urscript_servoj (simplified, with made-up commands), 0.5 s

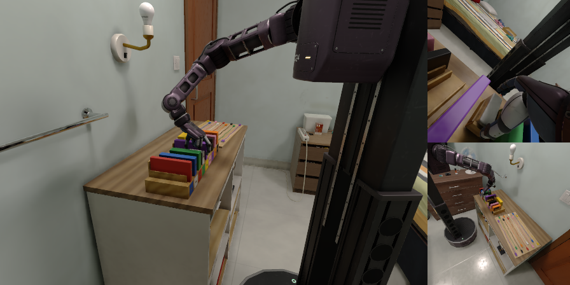R joints 72 42 -118 74 115 -75 -140, 381 -246 886, 1 -3 -100, -96 28 -2, 73, tips 13 -3 104, 20 82 105, 6 83 105, -8 34 54, -18 33 48. Torso joints 817. Base. Camera 363 558 1214, -5 -94 -34, -100 5 3
servoj([1.2641, 0.7286, -2.0571, 1.2928, 2.0015, -1.3067, -2.4470])
rq_move(24)
set_thumb([0.013, -0.003, 0.104])
set_index([0.020, 0.082, 0.105])
set_middle([0.006, 0.083, 0.105])
set_ring([-0.008, 0.034, 0.054])
set_little([-0.018, 0.033, 0.048])
set_torso([0.817])
set_base([0.000, 0.000, 0.0000])

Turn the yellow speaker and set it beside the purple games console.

servoj([1.2850, 0.7602, -2.0367, 1.3225, 2.0190, -1.3387, -2.4626])
rq_move(22)
set_thumb([0.013, -0.004, 0.104])
set_index([0.020, 0.083, 0.105])
set_middle([0.005, 0.083, 0.105])
set_ring([-0.009, 0.034, 0.055])
set_little([-0.018, 0.033, 0.049])
set_base([0.000, 0.000, -0.0001])
